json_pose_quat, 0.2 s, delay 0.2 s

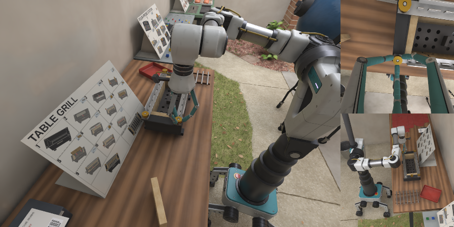R 470 149 997, 0 0 -100, -27 -96 0, 26, tips 0 -18 199, 18 10 199, -17 9 200. Base. Camera 362 583 1462, 22 -68 -70, -94 -34 3
{"arm": {"position": [0.470, 0.149, 0.997], "rotation": [0.001, -0.991, 0.137, 0.000], "gripper": 0.026, "thumb": [0.000, -0.018, 0.199], "index": [0.018, 0.010, 0.199], "middle": [-0.017, 0.009, 0.200]}, "base": [0.000, 0.000, 0.000]}

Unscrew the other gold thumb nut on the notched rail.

{"arm": {"position": [0.470, 0.148, 1.010], "rotation": [0.001, -0.895, 0.445, 0.000], "gripper": 0.037, "thumb": [0.000, -0.025, 0.199], "index": [0.022, 0.012, 0.199], "middle": [-0.022, 0.013, 0.199]}}
